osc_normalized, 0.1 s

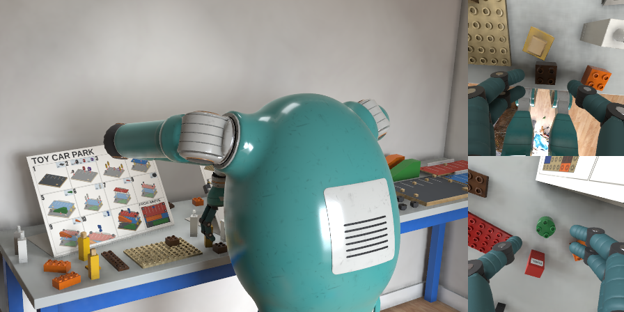R 553 -517 73, 0 0 -100, 88 47 0, 57, tips 0 -38 145, 12 36 146, -12 37 146. L 342 15 58, 1 0 -100, 5 -100 0, 51, tips 0 35 145, 12 -33 147, -12 -33 147. Base. Camera -1074 863 714, 82 -51 -25, -53 -85 3

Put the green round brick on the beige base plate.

[0.000, 0.000, 0.000, 0.000, 0.000, 0.000, 0.09, 0.000, 0.000, 0.000, 0.000, 0.000, 0.000, 0.000, 0.000, 0.000, 0.001, 0.002, -0.059, 0.000, 0.000, 0.000, 0.32, 0.000, -0.011, 0.000, 0.000, 0.011, 0.000, 0.000, 0.011, 0.000, 0.000, 0.000, 0.000]
